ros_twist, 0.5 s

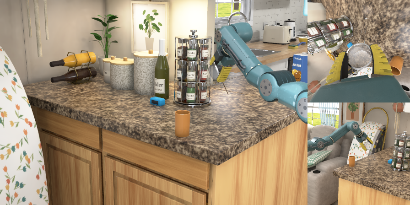R 311 576 1152, 32 60 -73, -32 -66 -68, 61. Base. Camera -1059 -300 1473, 72 64 -27, 66 -75 0

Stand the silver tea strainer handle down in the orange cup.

twist: {linear: {x: -0.208, y: 0.021, z: 0.054}, angular: {x: 0.41, y: 0.87, z: -0.50}}
gripper: {position: 0.051}
cmd_vel: {linear: {x: 0.000, y: 0.000}, angular: {z: 0.000}}
